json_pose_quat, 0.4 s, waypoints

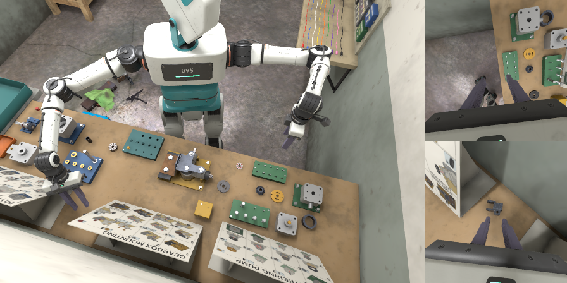R 577 -491 64, 41 10 -91, 25 -97 0, 34. L 401 400 213, -1 0 -100, 94 -34 -1, 60. Base. Camera 853 30 1090, -47 6 -88, 8 100 2
{"right": {"position": [0.577, -0.491, 0.064], "rotation": [0.027, -0.969, -0.124, -0.214], "gripper": 0.034}, "left": {"position": [0.401, 0.400, 0.213], "rotation": [0.002, -0.819, -0.573, 0.003], "gripper": 0.060}, "base": [0.000, 0.000, 0.000]}

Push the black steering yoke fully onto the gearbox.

{"right": {"position": [0.600, -0.488, 0.018], "rotation": [0.030, -0.967, -0.127, -0.217]}}
